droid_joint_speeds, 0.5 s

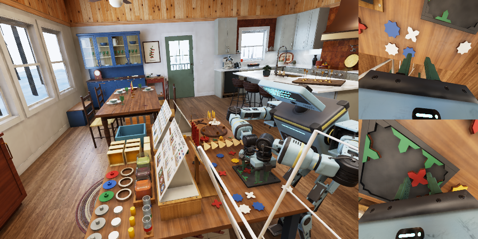R joints 127 15 -103 98 -85 79 -136, 474 -20 27, -1 -1 -100, 60 -80 1, 42. L joints 121 35 -79 89 89 -102 -43, 563 193 130, 0 1 -100, -99 13 0, 34. Torso joints 358. Base. Camera 1159 812 763, -27 -90 -35, -95 31 -6

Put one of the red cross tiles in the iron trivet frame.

[0.00, 0.00, 0.00, 0.00, 0.00, 0.00, 0.00, 0.48, 0.00, 0.00, 0.00, 0.00, 0.00, 0.00, 0.00, 0.69, 0.000, 0.000, 0.000, 0.000]
